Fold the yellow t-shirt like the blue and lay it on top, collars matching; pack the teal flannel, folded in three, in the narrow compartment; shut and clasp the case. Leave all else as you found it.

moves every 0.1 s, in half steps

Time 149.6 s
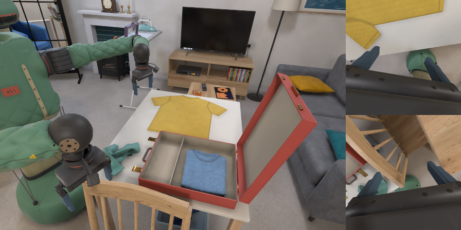C535 R446629326500600500441500419110e324591298 L461633491500600500441500419110e431596612

R497498499 L497496499
hold
L497498499
Re510502504 Le506494493
Re510498504 Le507488495
hold
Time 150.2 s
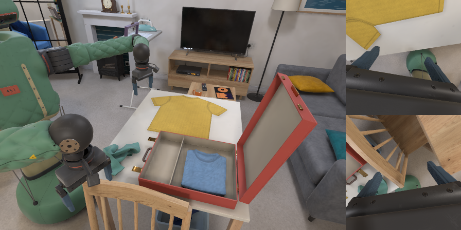C535 R447629326500600500441500419110e324590298 L461633491500600500441500419110e431595612

Re510496504 Le505484496
Re510494504 Le505480496
R498496501e510488504 Le505474496
Re510492504 Le505476496
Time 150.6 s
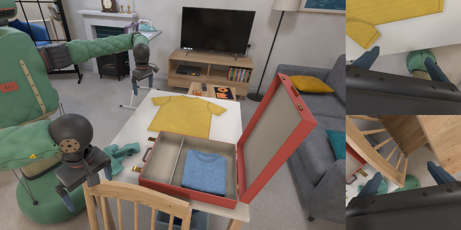C535 R447629326500600500441500419110e324588298 L461633491500600500441500419110e431591613

Re510490504 Le505474496
Re508488503 Le507472495
Re508486503 L498498501e507468495
Re510484504 Le506464493
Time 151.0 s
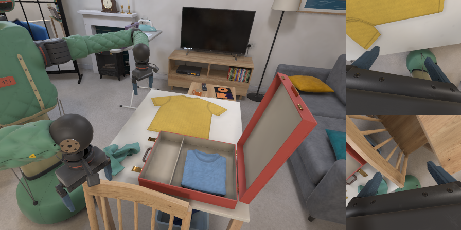C535 R447629326500600500441500419110e323584297 L461633491500600500441500419110e431585613

Re510484504 Le506464493
Re510484504 Le508464493
Re510484504 Le508464493
Re510484504 Le510466492
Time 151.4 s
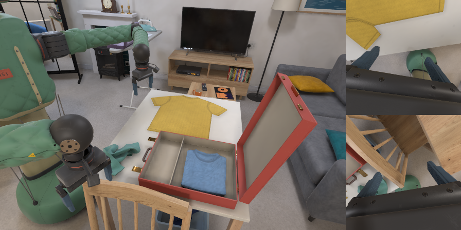C535 R447629326500600500441500419110e323580297 L461633491500600500441500419110e430577614

Re511488506 Le510472492
Re511490506 Le509474490
Re511490506 Le511474491
Re511490506 Le511472491
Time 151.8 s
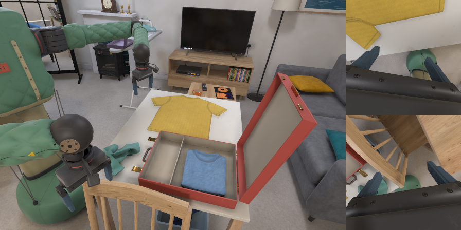C535 R447630326500600500441500419110e323576297 L461633491500600500441500419110e430571613

Re512488508 L496496500e511472491
Re511486506 Le510468487
Re512486508 Le513470488
Re512488508 Le513472488
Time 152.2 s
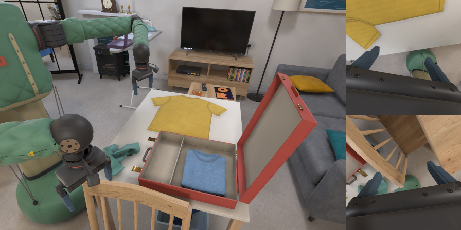C535 R446630326500600500441500419110e323572297 L461633491500600500441500419110e431564613

Re512486508 Le513470488
Re512486508 Le512468487
Re512486508 Le514468486
Re512488508 Le512470487
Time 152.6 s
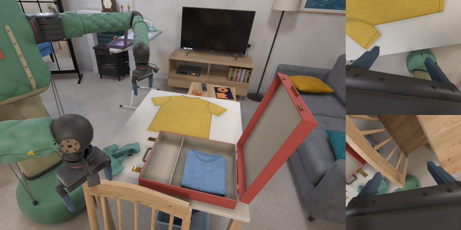C535 R447629326500600500441500419110e323568298 L461633491500600500441500419110e431558612

Re512490508 Le512474487
R496496500e512490508 Le512476487
Re513488510 Le514476486
Re513484510 Le516470485
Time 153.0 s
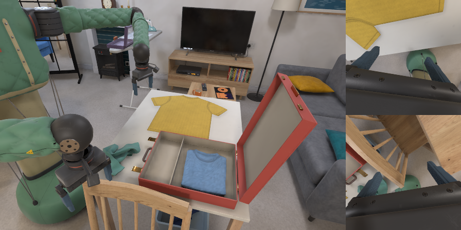C535 R446629326500600500441500419110e323564298 L461633491500600500441500419110e432552612

Re513484510 Le515466483
Re515490509 Le513474484
Re515494509 L496496500e512486487
R498496501e515498509 L497494499e511490489
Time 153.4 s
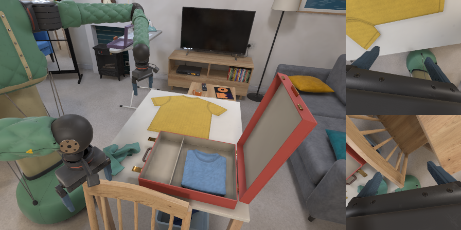C535 R446630326500600500441500419110e323561299 L461633491500600500441500419110e433546610

Re513498510 Le512490487
L498494501
hold
hold
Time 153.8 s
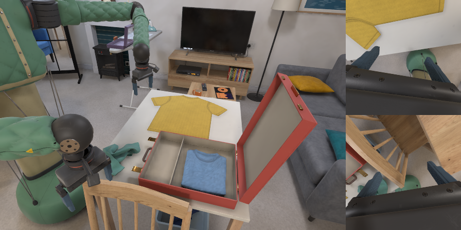C535 R446630326500600500441500419110e323560299 L461633491500600500441500419110e433545610

R497494499
hold
hold
R496496500
R495496498 L495496498
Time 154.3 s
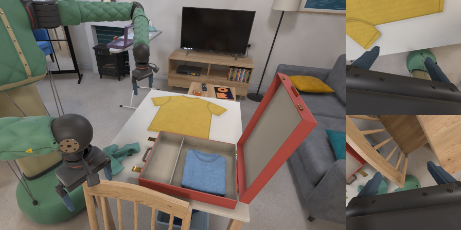C535 R446629326500600500441500419110e323560299 L461633491500600500441500419110e433545610

R492496497 L494496496 B501501501
R489496494 L493496494
R489498494 L493498492 B502502502
R484498491500502500500 L489496489500502500500 B502504503
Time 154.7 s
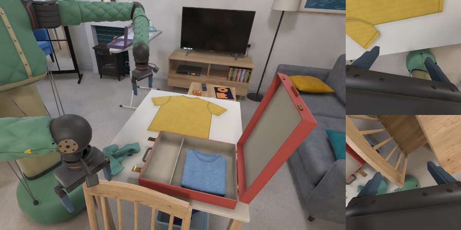C535 R446629326500600500441500419110e323560298 L461633491500600500441500419110e434545610

R481496490 L491496489 B503504504
R478496487500502500500 L488498487500502500500 B503504504
R476496484 L485496484 B504505505
R472498483500502500500 L484496483500502500500 B504506505
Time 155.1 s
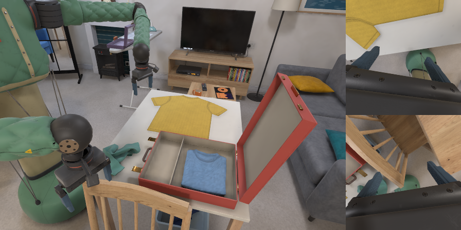C535 R446629326500600500441500419110e323560298 L461632491500600500441500419110e437545611

R471496481 L484496481500502500500 B505506506
R468498480500502500500e479498491 L483498479500504500500 B505507507
R465496477500504500500 L482496477e526500472 B505508507
R461496477500504500500 L480496476500504500500 B506508507
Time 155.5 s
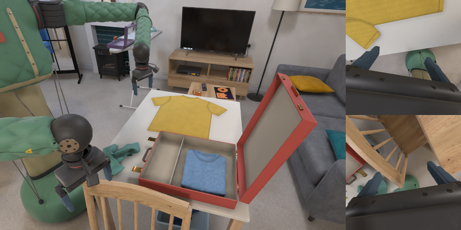C535 R446629326500600500441500419110e323559297 L461633491499600500441500419110e441546612

R460496475500504500500 L479496474 B507508508
R456498472 L475498471500504500500 B507509509
R456498472500504500500 L477498470 B507510509
R454496471 L477496468499504498500 B507511509
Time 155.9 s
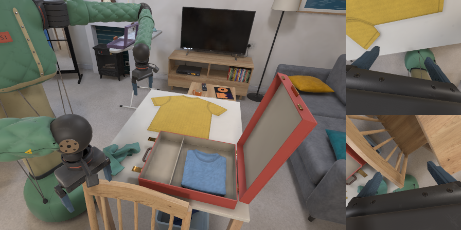C535 R446629326500600500441500419110e324559295 L461633490500600500441500419110e446546612

R452496472500504500500e462498487 L475496469 B508511510
R449498469500504500500e462496487 L472496468500504500500 B508511511
R450498466500504500500 L472498464500504500500 B508511511
R445498464500504500500 L472498462500506500500 B509512511
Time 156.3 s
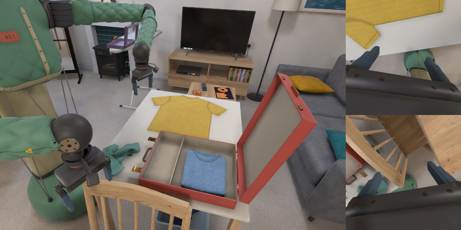C535 R446629326500600499441500419110e324558295 L461633491500600500441500419110e452547613

R445498464502504499500 L472496462 B510513511
R445498464502506499500 L470496463500504500500e536500451 B510513512
R442498463500506500500 L469498461500506500500e537504448 B509513513
R440496464500504500500 L469496461500506500500e535508454 B509513512
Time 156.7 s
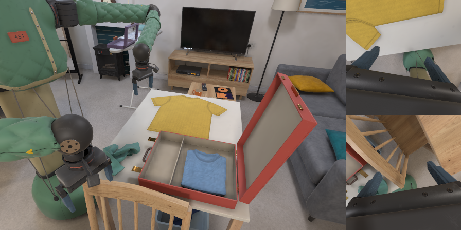C535 R447629326500600500441500419110e324557294 L461633491500600500441500419110e460548613

R438496463500504500500 L466496460500504500500e536512449 B510514512
R439498462501506502500 L468496459500504500500e537506446 B510514513
R439498462501506502500 L468498459500506500500 B510514513
R437498461500506500500 L468498457500506500500 B511514513
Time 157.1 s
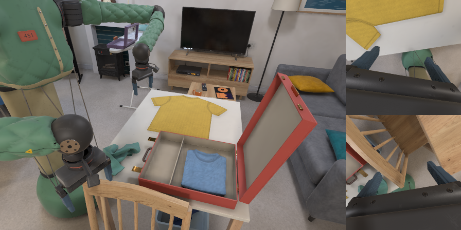C535 R447629326500600500441500419110e325556295 L461632490500600501441500419110e469549613

R436496459500506500500 L468498457500506500500 B511514514
R437498461500504500500e449490492 L468498459 B510514514
R437498461500504500500 L466498460498504501500 B510515513
R435494462500506500500 L464498458498506501500 B511515513
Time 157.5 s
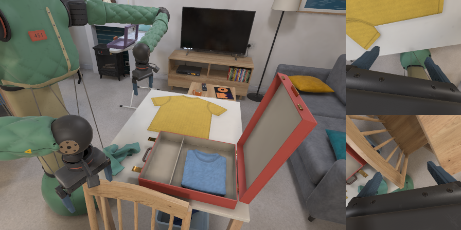C535 R447629325500600500441500419110e324554297 L461632490500600500441500419110e477552613

R438496463500506500500 L466498460500506500500e534506441 B511514513
R439498462500504500500 L468498459500506500500e534504439 B510514513
R439498462500504500500 L470498458500506500500e532506440 B510514513
R438496463498506501500 L469498461 B511514513
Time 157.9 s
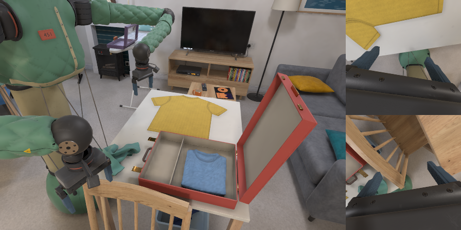C535 R447629325501600500441501419110e324552300 L461632490500600501441500419110e486553611

R440494464498506501500 L470498463500504500500 B510514513
R441496466501506502500 L470498463500506500500 B510514513
R441496466 L467498461498506501500 B510514513
R443496465500504500500 L470498463498506501500 B510513513
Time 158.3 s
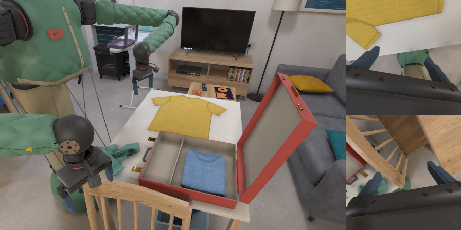C535 R448629325500600500441500419110e325550303 L461632490500600500441500419110e493555610

R443496467500506500500 L471498464 B509513512
R443496467500506500500 L471498464500504500500e524504443 B509513512
R447496470500504500500 L471498466500504500500 B509512511
R449496471500504500500 L474498467500504500500 B509512511
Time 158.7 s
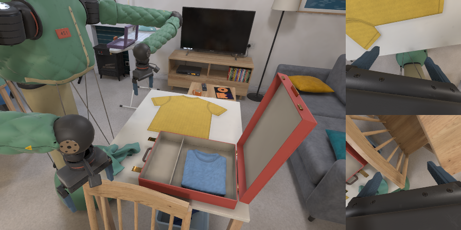C535 R448629326500600500441500419110e325548307 L461632490500600500441500419110e499556608

R449498469498504501500 L474498467500504500500 B509512511
R452496472498504501500 L477498470500506500500 B508511510
R455496475500504500500 L478498472 B507510509
R455496473500504500500 L476498473497504499500 B507510509
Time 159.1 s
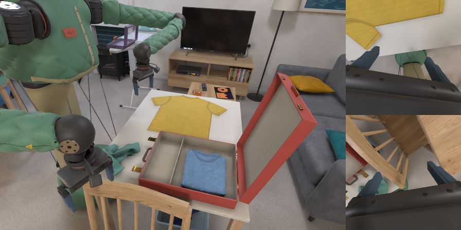C535 R448629326500600500441500419110e325545311 L462633490500600501441500419110e505558607

R457496474500504500500 L476498473 B507510509
R461496477 L480498476500504500500 B507509509
R464496480500502500500 L482498477 B507508508
R467496481500504500500 L483498479500502500500e511500459 B506508507
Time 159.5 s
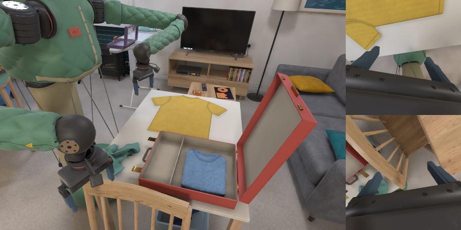C535 R448629326500600500441500419110e325543315 L462633490500600500441500419110e508560606

R468496480 L483498479500502500500 B505508507
R470496484500502500500 L483496483500504500500 B505507507
R471496486 L483498485 B505506506
R475496486500502500500 L488498486 B504505505
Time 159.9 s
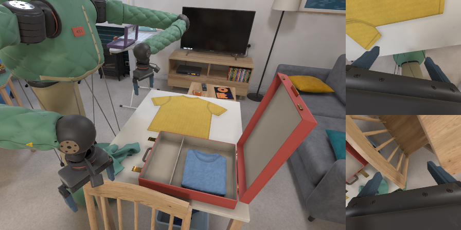C535 R448629326500600500442500419110e326541318 L462633491500600501441500419110e511560605

R480496489 L489498489 B503504504
R481496490500502500500 L489498489500502500500 B503504503
R484496493 L491498493 B503504503
R488496496 L493498494 B502503503
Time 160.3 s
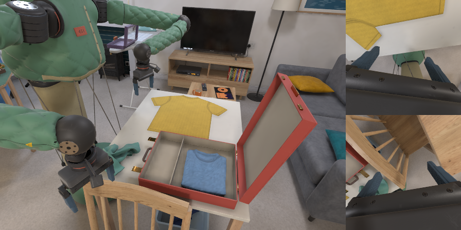C535 R449629326500600501442500419110e326540320 L462633491500600501442501419110e513561604

R491496499 L495496498
R493496499498502501500 L495496498 B501501501
hold
R498496501
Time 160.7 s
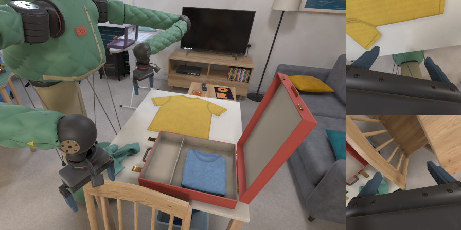C535 R449629326500600500441500419110e327540321 L462632491500600501442501419110e513561604

hold
R497496503
hold
hold
R502496521499498498460 L502498510499498498460
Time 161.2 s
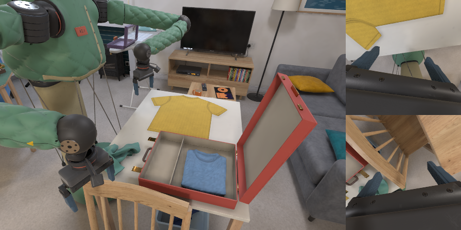C535 R449629326500600500441500419110e326540321 L462632491500600501442501419110e513561604

R506496541499496498460 L505500517499496496460
R506496553499496496460 L505502524499494496460
R509496559499496496460 L506502526499494496460
R509496565499494496500 L509504527499492496460
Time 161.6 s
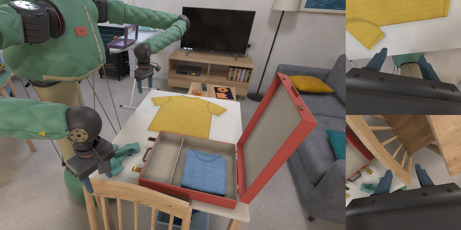C535 R450629336502600499443500418045e328540320 L464633495502600500445501417068e512562609

R512496566498494494500 L509504527496492495476
R511496571500494494500 L509506529496492495500
R511496575500492494500 L508508531498492494500
R511498582498492494500 L511510532498492494500
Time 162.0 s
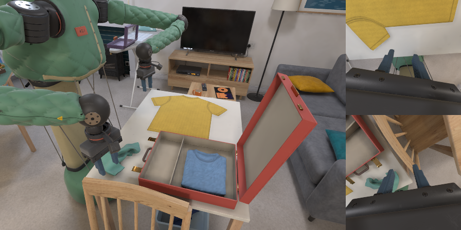C535 R453629351506600498448501415045e332542319 L466635500506600498450501413044e509563617

R513498585498492494500 L510510530498490494500
R514496589500492494500 L509510533497490493500e487500531
R515496591500492494500 L509512533497490493500
R517496595498492494500 L509514533497490493500
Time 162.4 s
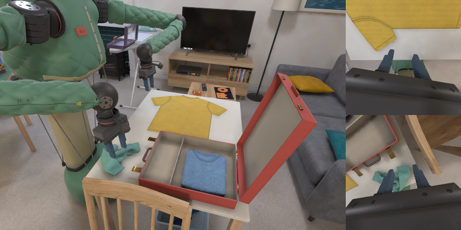C535 R457629369510599497453502412045e340545318 L469637507511599496456501410044e506563625

R517498597498490494500 L509516533497490493500
R517500597497490493500e574520496 L511516532497488493500
R516502599497490493500 L508516531497488493500
R518504603497490493500 L507518529497488493500
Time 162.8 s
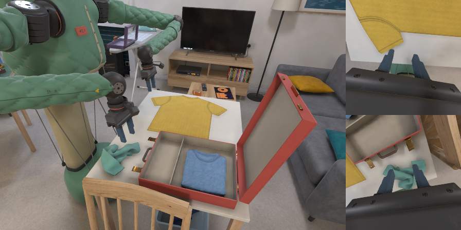C535 R461629389515599496459502409045e354549317 L471641513516599495464501407044e501565633

R518512603497490493500 L507520527497488493500
R518516603497490493500 L507520527497490493500
R518520605497490493500e608544517 L504522526495490493500
R518526603497490493500e610546522 L504522526495488493500
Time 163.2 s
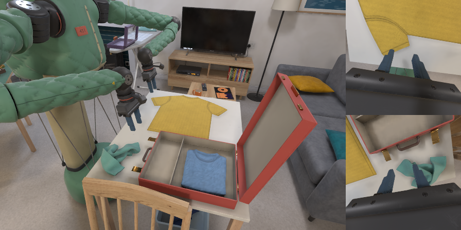C535 R465633411521598495466502406045e374558319 L473646519521598494472501404044e497569640

R518528598497492493500e608546528 L505520524497490493500
R517530590497492493500 L504520520497494493500
R515532585497492493500 L502522521498498494500
R512534579495492493500 L501522519500500494500e489506515
